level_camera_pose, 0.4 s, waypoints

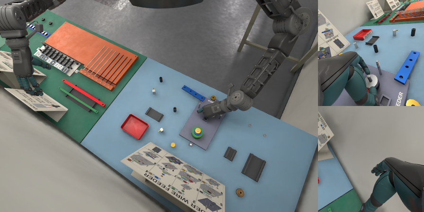R -507 563 379, 0 100 0, -6 0 -100, 96, tips 15 -12 123, 21 106 124, 4 106 125, -13 107 122. L 165 933 379, -8 95 29, 96 -1 29, 23, tips 16 -20 107, 17 -71 108, 6 -46 63, -11 -43 56. Base. Camera 974, -9 91 40, 100 10 0
R373641345500600500494500400096t500500500i500500500m500500500r500500500 L541733345492595529596499529023t500500500i500500500m500500500r500500500 B500500500

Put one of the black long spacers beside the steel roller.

L532721353492595529596499529026t500502499i500495499m500501510r501504508
